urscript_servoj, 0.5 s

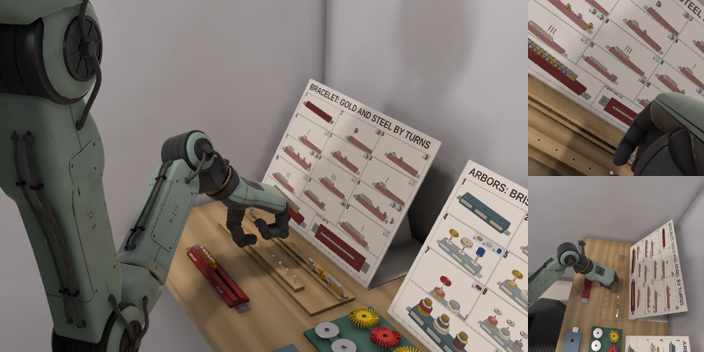R joints -45 -1 119 -29 -89 41, 464 258 63, 6 0 -100, 100 -6 6, 4, tips 23 40 129, 24 73 131, 8 53 89, -13 49 79. Torso joints 650. Camera -12 -724 756, 40 80 -45, 89 -45 -2
servoj([-0.7854, -0.0206, 2.0844, -0.5048, -1.5494, 0.7237])
rq_move(247)
set_thumb([0.023, 0.040, 0.129])
set_index([0.024, 0.073, 0.131])
set_middle([0.008, 0.053, 0.089])
set_ring([-0.013, 0.049, 0.079])
set_torso([0.650])

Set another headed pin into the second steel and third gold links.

servoj([-0.7106, -0.0173, 2.0534, -0.4733, -1.4826, 0.6729])
set_index([0.024, 0.072, 0.131])
set_middle([0.008, 0.053, 0.090])
